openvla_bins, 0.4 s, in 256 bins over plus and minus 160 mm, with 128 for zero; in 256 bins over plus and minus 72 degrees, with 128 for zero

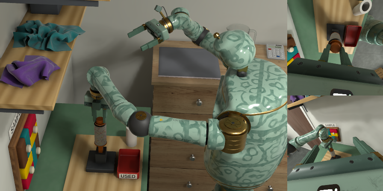R -26 -223 1955, -86 48 -19, -45 -53 72, 110. L -179 96 1960, -2 82 57, 98 13 -15, 31. Base. Camera 1481, 3 -81 -58

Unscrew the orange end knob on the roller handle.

128 128 128 128 128 128 255 128 128 128 130 60 80 0 128 128 128
